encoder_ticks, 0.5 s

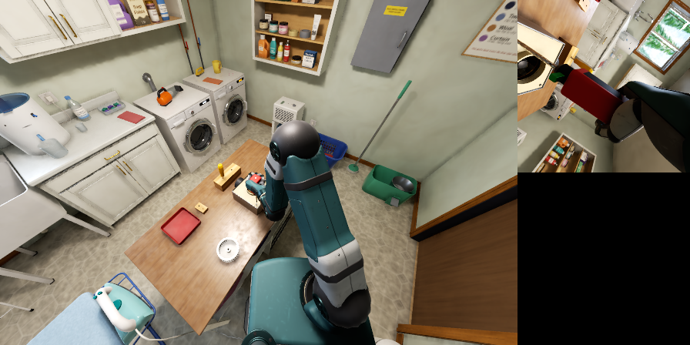R joints -28 42 139 -82 -84, 531 213 306, 97 -16 -18, 16 99 -2, 0, tips 15 39 118, 22 48 110, 4 36 99. Torso joints 869. Base. Camera 16 178 955, 63 4 -78, 6 -100 0
1731,2531,3624,1116,1089,0,15,39,118,22,48,110,4,36,99,869,0,0,2048

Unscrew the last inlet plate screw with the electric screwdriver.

1735,2510,3609,1156,1091,0,20,69,103,20,41,106,4,27,87,869,0,0,2048
